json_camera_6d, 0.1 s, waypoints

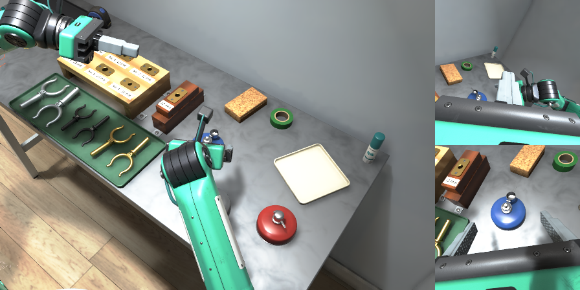R -32 4 890, 11 -15 98, 99 11 -9, 110. L -165 -183 745, 97 23 9, -6 57 -82, 0. Camera 1590, 0 -62 -78
{"right": {"position": [-0.032, 0.004, 0.890], "rotation": [0.098, -0.981, -0.166, 0.989, 0.115, -0.092], "gripper": 0.110}, "left": {"position": [-0.165, -0.183, 0.745], "rotation": [0.240, -0.789, -0.566, -0.055, 0.571, -0.819], "gripper": 0.000}}

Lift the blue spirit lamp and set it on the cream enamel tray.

{"right": {"position": [-0.033, 0.019, 0.899], "rotation": [0.115, -0.980, -0.160, 0.985, 0.133, -0.109], "gripper": 0.110}, "left": {"position": [-0.166, -0.183, 0.746], "rotation": [0.236, -0.792, -0.563, -0.054, 0.568, -0.822], "gripper": 0.000}}
